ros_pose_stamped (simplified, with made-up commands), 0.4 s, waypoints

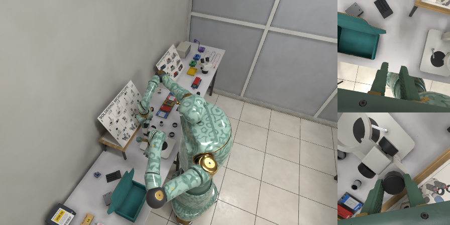R 370 -258 219, 1 0 -100, 90 44 0, 36. L 358 71 354, 26 -14 -96, -51 -86 -1, 22. Base. Camera 326 720 1443, -9 -66 -75, -99 12 1
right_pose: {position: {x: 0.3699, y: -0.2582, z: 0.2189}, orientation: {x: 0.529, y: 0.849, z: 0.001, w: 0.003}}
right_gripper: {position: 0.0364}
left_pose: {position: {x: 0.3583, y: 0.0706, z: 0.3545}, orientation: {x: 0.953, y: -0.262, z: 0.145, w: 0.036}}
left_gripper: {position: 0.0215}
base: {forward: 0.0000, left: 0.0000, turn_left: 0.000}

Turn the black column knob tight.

right_pose: {position: {x: 0.3702, y: -0.2585, z: 0.2186}, orientation: {x: 0.575, y: 0.818, z: 0.006, w: 0.002}}
right_gripper: {position: 0.0004}
left_pose: {position: {x: 0.3583, y: 0.0701, z: 0.3545}, orientation: {x: 0.953, y: -0.262, z: 0.145, w: 0.036}}
